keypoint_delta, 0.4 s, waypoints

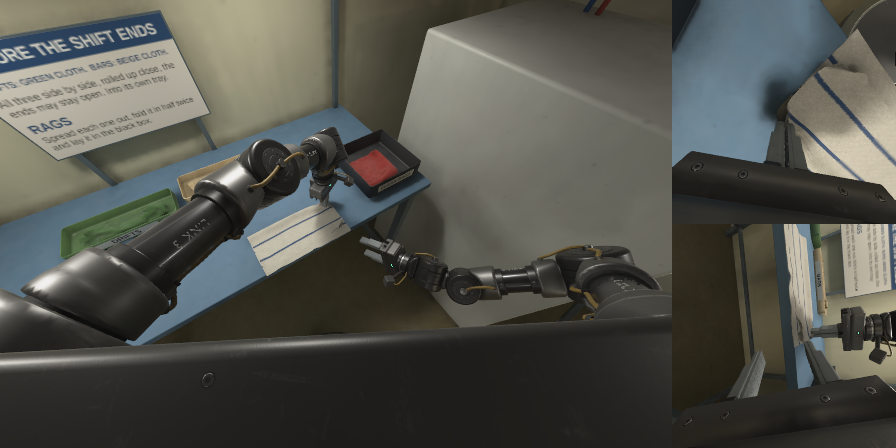R 99 652 328, -74 37 57, -29 -93 22, 55. L -40 647 507, 0 100 0, -46 0 -89, 2. Base. Head -3 57. Camera 671, 0 84 54, 100 0 0

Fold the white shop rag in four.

R500500500 L505503492503499505498499497 B500500500
